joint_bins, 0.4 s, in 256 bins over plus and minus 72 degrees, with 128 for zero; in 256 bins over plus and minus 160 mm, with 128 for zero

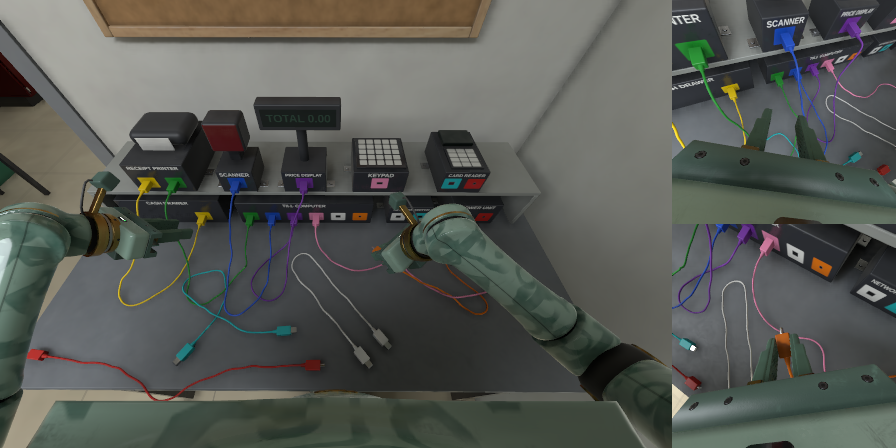R joints 24 31 -42 120 63 -97 38, 418 -101 126, 37 34 -86, 70 -72 1, 18. L joints -3 36 14 124 85 -92 8, 431 325 196, 58 -37 -72, -54 -84 0, 34. Torso joints 400. Base. Head 0 53. Camera 120 0 628, 60 0 -80, 0 -100 0

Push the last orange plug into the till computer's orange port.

127 102 126 114 97 108 178 0 128 128 128 128 128 128 128 79 128 128 128 128 128 128
